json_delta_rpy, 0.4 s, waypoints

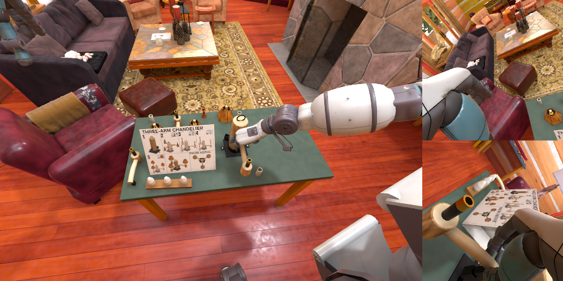R 532 -351 804, 37 -12 -92, 29 96 0, 14, tips 21 40 152, 33 76 154, 9 74 153. L 688 166 1286, 0 0 -100, -100 0 0, 119, tips 22 14 152, 30 -130 154, 6 -130 154. Base. Camera 176 -31 1448, 54 -25 -81, -42 -91 0

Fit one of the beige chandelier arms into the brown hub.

{"right": {"position": {"x": -0.3, "y": 0.3, "z": -8.0}, "rotation": {"roll": 0.0, "pitch": 0.2, "yaw": 0.0}, "grip": 0.00, "thumb": {"thumb_x": 4.7, "thumb_y": 33.9, "thumb_z": -13.9}, "index": {"index_x": -2.8, "index_y": -18.2, "index_z": -7.2}, "middle": {"middle_x": -1.2, "middle_y": -14.9, "middle_z": -6.9}}, "left": {"position": {"x": -0.5, "y": 0.0, "z": 0.1}}}
